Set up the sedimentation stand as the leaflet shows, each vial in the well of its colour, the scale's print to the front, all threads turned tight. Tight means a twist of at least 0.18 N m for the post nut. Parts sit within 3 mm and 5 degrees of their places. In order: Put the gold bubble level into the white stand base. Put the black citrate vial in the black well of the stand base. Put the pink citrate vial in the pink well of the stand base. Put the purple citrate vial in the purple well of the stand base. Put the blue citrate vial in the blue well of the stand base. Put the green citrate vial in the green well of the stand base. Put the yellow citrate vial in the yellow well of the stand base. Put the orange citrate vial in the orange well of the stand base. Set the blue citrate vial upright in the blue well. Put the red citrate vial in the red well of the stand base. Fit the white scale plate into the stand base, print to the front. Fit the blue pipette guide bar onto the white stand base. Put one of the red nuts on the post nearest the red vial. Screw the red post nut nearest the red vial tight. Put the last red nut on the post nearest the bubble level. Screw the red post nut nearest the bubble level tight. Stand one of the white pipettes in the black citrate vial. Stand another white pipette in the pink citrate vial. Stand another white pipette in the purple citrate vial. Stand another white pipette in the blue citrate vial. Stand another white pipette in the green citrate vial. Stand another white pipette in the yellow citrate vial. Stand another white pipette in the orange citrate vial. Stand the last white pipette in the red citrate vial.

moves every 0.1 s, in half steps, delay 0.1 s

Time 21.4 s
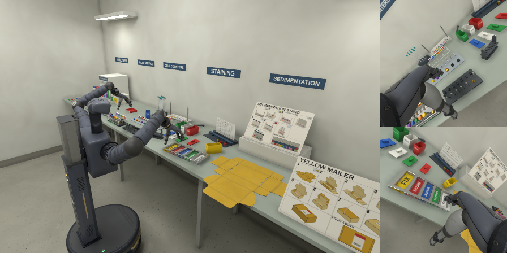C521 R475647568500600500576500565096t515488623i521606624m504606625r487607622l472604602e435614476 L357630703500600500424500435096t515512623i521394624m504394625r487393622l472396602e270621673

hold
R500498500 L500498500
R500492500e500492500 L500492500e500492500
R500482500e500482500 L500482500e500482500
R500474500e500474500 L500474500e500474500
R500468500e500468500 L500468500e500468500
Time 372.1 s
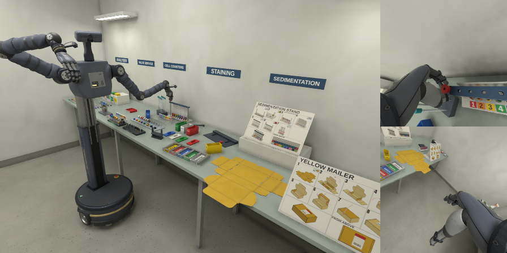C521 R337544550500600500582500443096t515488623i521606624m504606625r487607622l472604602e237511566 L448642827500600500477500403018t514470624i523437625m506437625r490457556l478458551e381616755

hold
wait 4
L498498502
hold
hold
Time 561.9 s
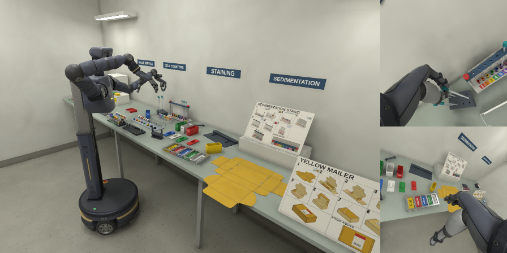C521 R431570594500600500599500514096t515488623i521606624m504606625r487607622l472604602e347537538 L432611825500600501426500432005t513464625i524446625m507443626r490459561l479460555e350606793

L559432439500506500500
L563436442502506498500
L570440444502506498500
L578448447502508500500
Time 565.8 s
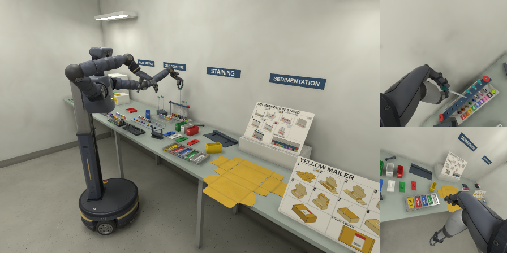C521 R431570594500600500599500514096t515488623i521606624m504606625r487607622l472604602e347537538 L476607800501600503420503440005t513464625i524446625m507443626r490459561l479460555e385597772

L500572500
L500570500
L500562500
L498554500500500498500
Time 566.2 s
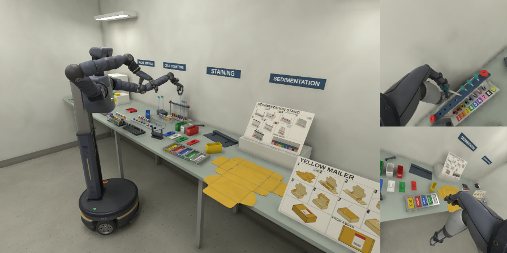C521 R431570594500600500599500514096t515488623i521606624m504606625r487607622l472604602e347537538 L476622800501600503420503440005t513464625i524446625m507443626r490459561l479460555e382605772

L498548500
L500544500
L500538500e492512503
L500532500
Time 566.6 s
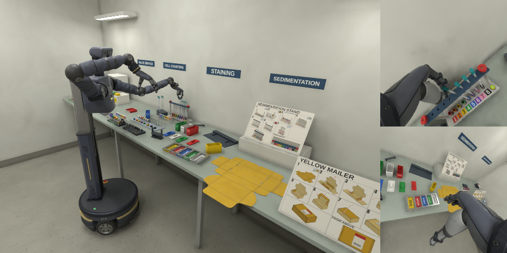C521 R431570594500600500599500514096t515488623i521606624m504606625r487607622l472604602e347537538 L476633800502600503420503440005t513464625i524446625m507443626r490459561l479460555e379610773

L500518500
hold
L500500500
hold
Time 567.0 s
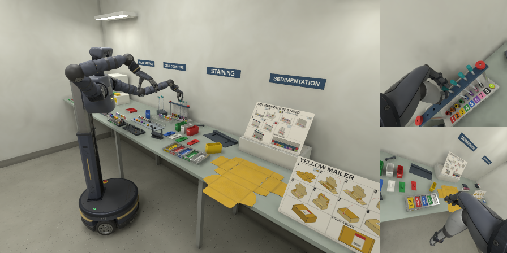C521 R431570594500600500599500514096t515488623i521606624m504606625r487607622l472604602e347537538 L476636800502600503420503440005t513464625i524446625m507443626r490459561l479460555e379611773

Lt500498499i499502499
Lt500499500i500501500m500501500
Lt500501500i500499500m500499500
Lt500502500i500498500m500497500
Lt500503500i500496500m500496500
Lt500504500i500495500m500495500
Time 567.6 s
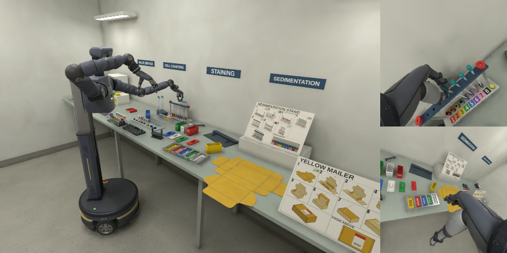C521 R431570594500600500599500514096t515488623i521606624m504606625r487607622l472604602e347537538 L476636800502600503420503440009t513467625i524445625m507441626r490459561l479460555e379611773

Lt501506499i500491500m500493499r500500502l500500502
hold
Lt502502500m499498500
Lr499500502l500500502
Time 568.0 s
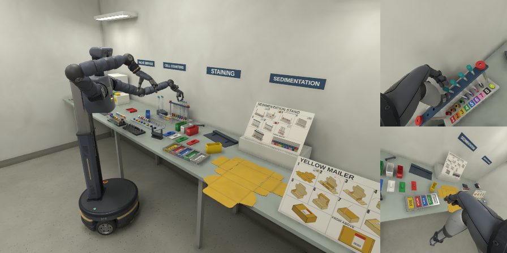C521 R431570594500600500599500514096t515488623i521606624m504606625r487607622l472604602e347537538 L476636800502600503420503440022t514472624i524436625m507434625r491459563l479460557e379611773

hold
L500498500r500500502
L500496500l500501501
L498484500r500501501
L498470500
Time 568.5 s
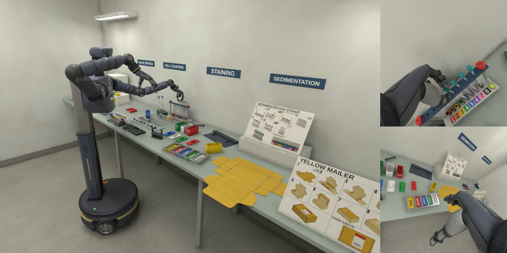C521 R431570594500600500599500514096t515488623i521606624m504606625r487607622l472604602e347537538 L476635800502600503420503440022t515472625i524435625m506435626r490459565l478460559e379610773

L496466504l501500501
L491474509
L476482524
L458490544
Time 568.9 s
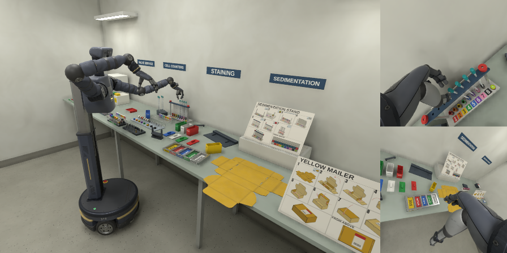C521 R431570593500600500599500514096t515488623i521606624m504606625r487607622l472604602e347537538 L475629801502600503420503440022t515472625i524435625m506435626r490460566l479461560e378609775

L439492561498496500500
L428492570498490500500
L422492575498484502500
L422492575498478502500
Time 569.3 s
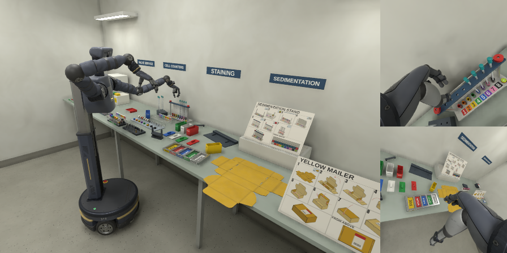C521 R431570594500600500599500514096t515488623i521606624m504606625r487607622l472604602e347537538 L461627815502600502423503436022t515472625i524435625m506435626r490460566l479461560e367610783

L424492575498476500500
L422496575498474502500
L422500575498474502500
L422506573498476502500e446490529
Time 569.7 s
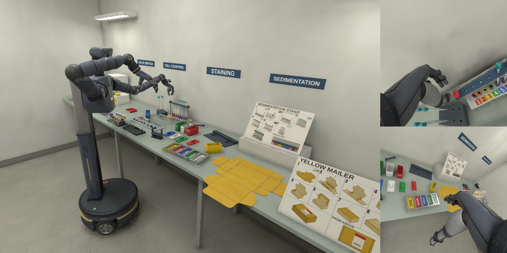C521 R431570594500600500599500514096t515488623i521606624m504606625r487607622l472604602e347537538 L444626831501600501436501423022t515472625i524435625m506435626r490460566l479461560e356609790

L424512573498480500500
L428514568500486500500
L442514555500492502500
L459512540
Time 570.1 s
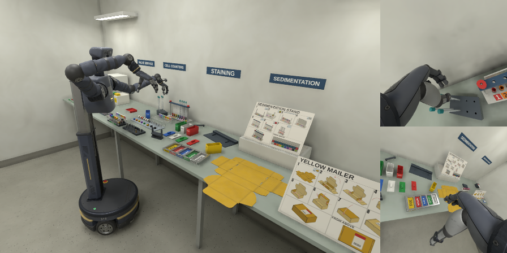C521 R431570594500600500599500514096t515488623i521606624m504606625r487607622l472604602e347537538 L428629846500600500447500415022t515472625i524435625m506435626r490460566l479461560e345607794

L478508520500500500500
L493504507
hold
hold
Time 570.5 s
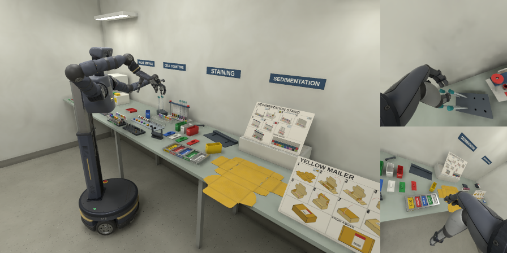C521 R431570594500600500599500514096t515488623i521606624m504606625r487607622l472604602e347537538 L424630850500600500447500415022t515472625i524435625m506435626r490460566l479461560e342607795

hold
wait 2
L498508498
L498520498
L498528498
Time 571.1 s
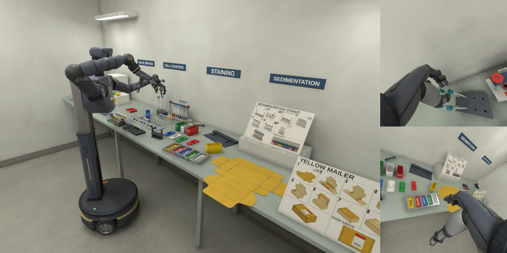C521 R431570594500600500599500514096t515488623i521606624m504606625r487607622l472604602e347537538 L424632849500600500447500415022t515472625i524435625m506435626r490460566l479461560e342608795

L500530500
L500530500
L500524500
L500514498
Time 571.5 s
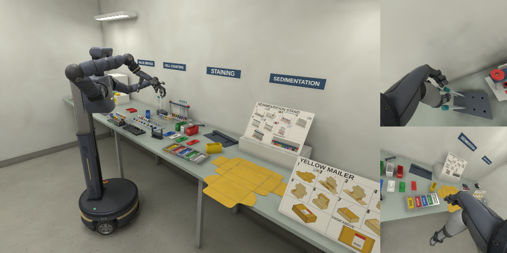C521 R431570594500600500599500514096t515488623i521606624m504606625r487607622l472604602e347537538 L424638849500600500447500415022t515472625i524435625m506435626r490460566l479461560e341610794

hold
hold
hold
Lt500494500i500504501m500506500
hold
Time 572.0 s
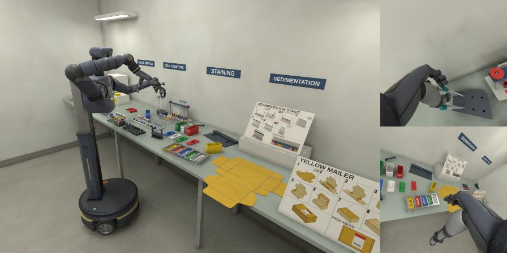C521 R431570594500600500599500514096t515488623i521606624m504606625r487607622l472604602e347537538 L424639849500600500447500415020t515471625i524436626m506436626r490460566l479461560e341611794

Lt500494500i500506500m500506500
Lt500495499i500508499m500506499
Lt500495500m500506500
Lt500495500i500506500m500506500
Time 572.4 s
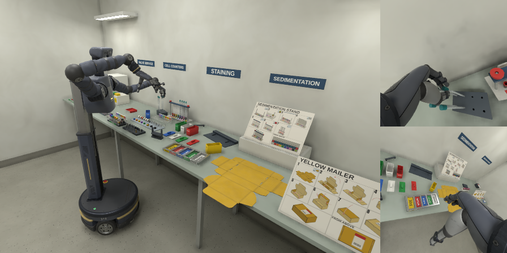C521 R431570594500600500599500514096t515488623i521606624m504606625r487607622l472604602e347537538 L424639849500600500447500415006t515465625i524444625m506444626r490460566l479461560e341611794

Lt500499500i500503500m500501499
Lt500495498i499502499m500502498r500500499l500500499
Lt500493497m500503497r500500497l500500497
Lt500494498m500503499
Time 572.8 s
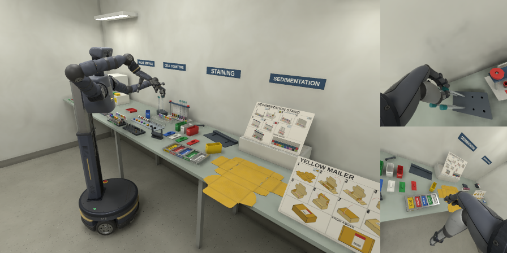C521 R431570594500600500599500514096t515488623i521606624m504606625r487607622l472604602e347537538 L424639849500600500447500415005t515464625i524445626m506444625r490460565l479461558e341611794

Lt500496498r500500497l500500497
Lt500496499r500499498l500499498
Lr500499498
Lm500502499
hold
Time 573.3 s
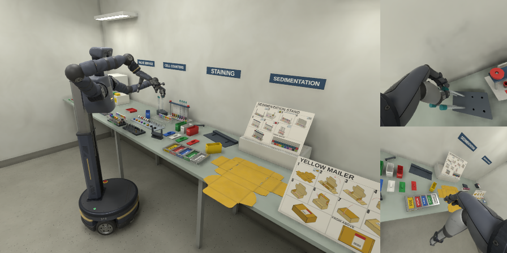C521 R431570594500600500599500514096t515488623i521606624m504606625r487607622l472604602e347537538 L424639849500600500447500415005t515464625i524445625m506444626r490459561l478460555e341611794

hold
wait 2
Lt499498500i499503499m499500500
hold
Lt499499500
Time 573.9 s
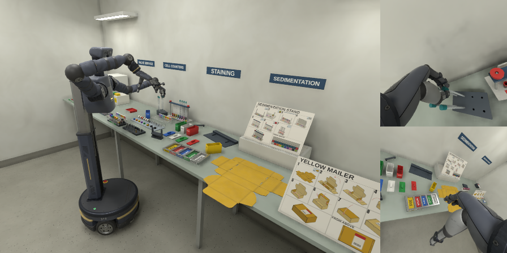C521 R431570594500600500599500514096t515488623i521606624m504606625r487607622l472604602e347537538 L424639849500600500447500415005t515465625i523445625m506444626r490459561l478460555e341611794

Lt499497500i499503499
Lt500496500
Lt500494499i499503499
hold
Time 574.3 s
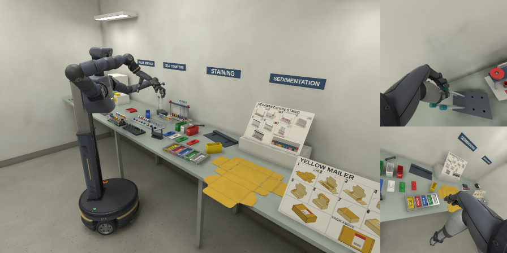C521 R431570594500600500599500514096t515488623i521606624m504606625r487607622l472604602e347537538 L424639849500600500447500415005t514465626i523446625m505444626r490459561l478460555e341611794

hold
hold
L500486500
L500468500
